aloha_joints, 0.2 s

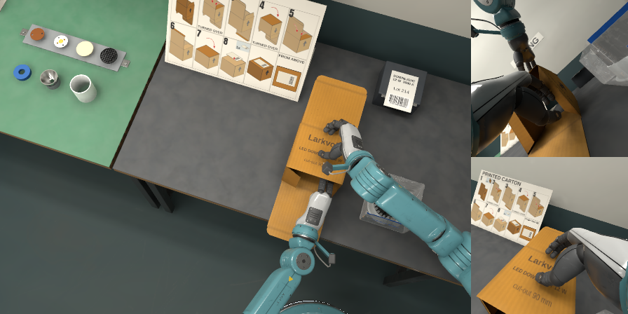R joints 40 12 -42 96 -2 -77 83, 591 -75 975, 32 37 -87, 85 -51 10, 46, tips 14 16 124, 21 77 125, 5 77 126. L joints 19 9 -54 79 -92 -20 110, 502 -63 870, 67 -40 -63, -54 32 -78, 26, tips 15 -26 125, 21 -66 125, 4 -68 125. Torso joints 369. Base. Camera 226 233 2102, 31 -6 -95, -21 -98 0
[0.337, 0.149, -0.936, 1.376, -1.602, -0.344, 1.928, 0.27, 0.015, -0.026, 0.125, 0.021, -0.066, 0.125, 0.004, -0.068, 0.125, 0.707, 0.218, -0.735, 1.674, -0.027, -1.352, 1.451, 0.48, 0.014, 0.016, 0.124, 0.021, 0.077, 0.125, 0.005, 0.077, 0.126, 0.369, 0.000, 0.000, 0.000]

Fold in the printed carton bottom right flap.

[0.317, 0.266, -0.930, 1.545, -1.139, -0.337, 1.522, 0.28, 0.015, -0.026, 0.124, 0.021, -0.068, 0.125, 0.004, -0.067, 0.125, 0.701, 0.217, -0.743, 1.662, -0.038, -1.341, 1.453, 0.53, 0.009, 0.013, 0.124, 0.021, 0.078, 0.125, 0.005, 0.077, 0.126, 0.369, 0.000, 0.000, 0.000]
